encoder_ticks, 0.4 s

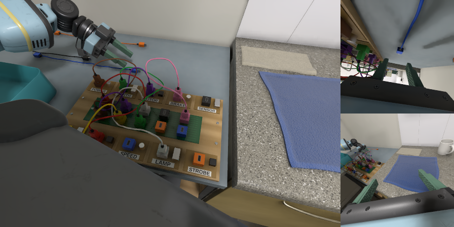R joints 95 110 -56 127 -31 41 -52, 413 -353 1100, 59 70 -40, 77 -64 1, 110. L joints 109 73 -88 80 142 -69 96, 541 397 917, 20 -78 -60, 97 25 1, 48. Torso joints 373. Base. Head 28 55. Camera 190 34 1263, 51 27 -82, 47 -88 0
3132,3305,1410,3490,1699,2512,1454,110,3292,2883,1052,2953,3666,1266,3137,48,373,0,0,2048,2367,2674

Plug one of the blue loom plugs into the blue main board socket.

3132,3305,1410,3490,1699,2512,1454,110,3279,2874,1051,2956,3666,1284,3132,29,373,0,0,2048,2367,2674
